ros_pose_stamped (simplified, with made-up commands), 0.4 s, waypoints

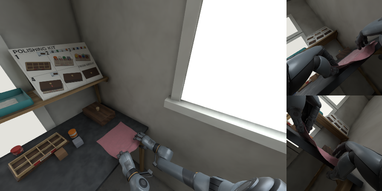R 598 -213 -1, 68 41 -61, 53 30 80, 58, tips 17 9 123, 27 84 124, 6 84 125, -16 84 121. L 527 -85 34, 73 14 -67, -66 -12 -75, 0, tips 17 -35 124, 24 -51 125, 6 -48 125, -13 -47 121. Base. Head -25 32. Camera 132 -38 720, 77 -36 -53, -42 -91 0
right_pose: {position: {x: 0.5979, y: -0.2130, z: -0.0012}, orientation: {x: 0.447, y: 0.777, z: 0.387, w: 0.218}}
right_gripper: {position: 0.0583}
right_thumb: {thumb_x: 0.0169, thumb_y: 0.0093, thumb_z: 0.1233}
right_index: {index_x: 0.0270, index_y: 0.0841, index_z: 0.1245}
right_middle: {middle_x: 0.0056, middle_y: 0.0842, middle_z: 0.1245}
right_ring: {ring_x: -0.0159, ring_y: 0.0839, ring_z: 0.1208}
left_pose: {position: {x: 0.5274, y: -0.0848, z: 0.0336}, orientation: {x: -0.702, y: 0.584, z: -0.259, w: 0.316}}
left_gripper: {position: 0.0000}
left_thumb: {thumb_x: 0.0167, thumb_y: -0.0354, thumb_z: 0.1241}
left_index: {index_x: 0.0238, index_y: -0.0505, index_z: 0.1249}
left_middle: {middle_x: 0.0056, middle_y: -0.0481, middle_z: 0.1248}
left_ring: {ring_x: -0.0126, ring_y: -0.0474, ring_z: 0.1212}
base: {forward: 0.0000, left: 0.0000, turn_left: 0.000}
head: {pan: -0.438, tilt: 0.559}

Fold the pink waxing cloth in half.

right_pose: {position: {x: 0.6089, y: -0.2077, z: -0.0005}, orientation: {x: 0.447, y: 0.777, z: 0.386, w: 0.218}}
right_gripper: {position: 0.0587}
right_thumb: {thumb_x: 0.0170, thumb_y: 0.0094, thumb_z: 0.1233}
right_index: {index_x: 0.0271, index_y: 0.0838, index_z: 0.1250}
right_middle: {middle_x: 0.0056, middle_y: 0.0843, middle_z: 0.1245}
right_ring: {ring_x: -0.0164, ring_y: 0.0840, ring_z: 0.1205}
left_pose: {position: {x: 0.5273, y: -0.0851, z: 0.0336}, orientation: {x: -0.701, y: 0.584, z: -0.260, w: 0.316}}
left_thumb: {thumb_x: 0.0198, thumb_y: -0.0639, thumb_z: 0.1123}
left_index: {index_x: 0.0227, index_y: -0.0329, index_z: 0.1168}
left_middle: {middle_x: 0.0056, middle_y: -0.0398, middle_z: 0.1198}
left_ring: {ring_x: -0.0122, ring_y: -0.0474, ring_z: 0.1212}
